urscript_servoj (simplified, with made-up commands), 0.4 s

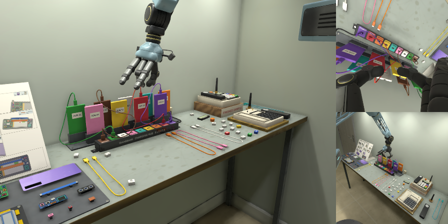R joints -49 59 -8 81 29 38 -128, 607 594 1039, -6 20 -98, -87 48 15, 30, tips 0 -31 157, 30 119 162, 0 22 160, -30 125 157. Torso joints 769. Base. Camera -398 589 1231, 95 -9 -29, -9 -100 0
servoj([-0.8518, 1.0264, -0.1425, 1.4142, 0.5087, 0.6690, -2.2389])
rq_move(205)
set_thumb([0.000, -0.031, 0.157])
set_index([0.030, 0.119, 0.162])
set_middle([0.000, 0.022, 0.160])
set_ring([-0.030, 0.125, 0.157])
set_torso([0.769])
set_base([0.000, 0.000, 0.0000])

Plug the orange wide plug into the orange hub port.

servoj([-0.9185, 1.1465, -0.2594, 1.4532, 0.5280, 0.6048, -1.9671])
rq_move(222)
set_thumb([0.000, -0.024, 0.158])
set_index([0.030, 0.124, 0.156])
set_middle([0.000, 0.020, 0.160])
set_ring([-0.030, 0.124, 0.157])
set_base([0.000, 0.000, 0.0001])
